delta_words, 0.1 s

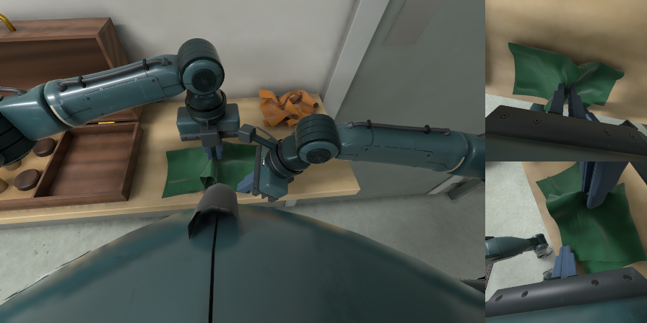R 2 439 239, -54 84 6, 11 0 99, 0. L -62 398 301, 0 100 0, 99 0 10, 10. Base. Head -5 55. Camera 1306, 0 82 57, 100 0 0

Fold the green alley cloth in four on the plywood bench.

R right 7 down 1 away 2 tipaway 0 L down 7 away 1 close 4
